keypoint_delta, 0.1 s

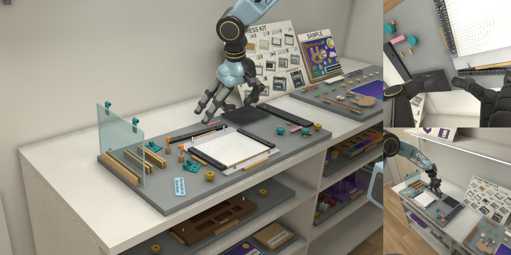R 162 490 1191, 14 97 20, -92 20 -32, 28, tips 0 -31 157, 30 125 157, 0 20 160, -30 124 157. Base. Camera 1439, 1 43 90, 100 -3 0

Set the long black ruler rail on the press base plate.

R491506508507500490514499506t500506501i500500500m500499500r500500500
